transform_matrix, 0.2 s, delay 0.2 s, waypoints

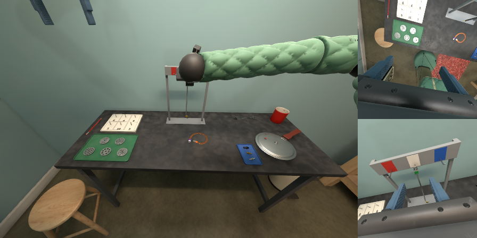R 727 -25 355, 89 1 -45, 0 -100 -1, 56. L 559 316 569, 0 0 -100, 0 -100 0, 110. Camera 147 5 559, 78 2 -62, 3 -100 0
right matrix: 0.451 0.003 0.893 0.727 -0.004 -1.000 0.006 -0.025 0.893 -0.007 -0.451 0.355; gripper: 0.056
left matrix: 1.000 0.001 -0.001 0.559 0.001 -1.000 -0.001 0.316 -0.001 0.001 -1.000 0.569; gripper: 0.110

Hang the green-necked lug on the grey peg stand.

right matrix: 0.451 0.001 0.893 0.677 0.000 -1.000 0.001 -0.025 0.893 0.000 -0.451 0.369; gripper: 0.060
left matrix: 1.000 0.001 0.000 0.559 0.001 -1.000 0.000 0.317 0.000 0.000 -1.000 0.569
